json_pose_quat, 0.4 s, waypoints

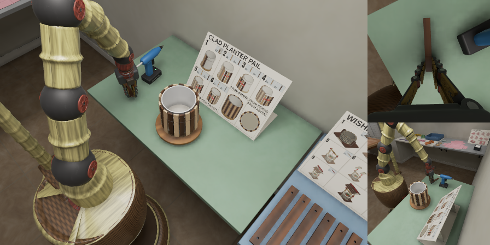R 438 277 26, 5 13 -99, 94 -33 0, 19. Base. Camera 23 -472 1001, 40 38 -83, 69 -72 0
{"arm": {"position": [0.438, 0.277, 0.026], "rotation": [0.041, -0.815, -0.575, -0.057], "gripper": 0.019}, "base": [0.000, 0.000, 0.000]}

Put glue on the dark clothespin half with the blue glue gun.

{"arm": {"position": [0.438, 0.276, 0.026], "rotation": [0.040, -0.815, -0.575, -0.056], "gripper": 0.033}}
